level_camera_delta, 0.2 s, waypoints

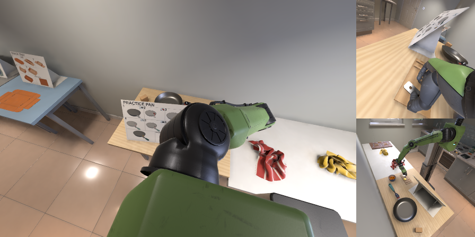R 284 774 360, -7 99 -13, -97 -3 24, 22, tips 17 21 106, 17 72 108, 6 43 74, -10 41 66. Base. Head -74 56. Camera 805, 0 83 56, 100 0 0

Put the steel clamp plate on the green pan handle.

R500516500504504498499t500500500i500500500m500500500r500500500 B500500500
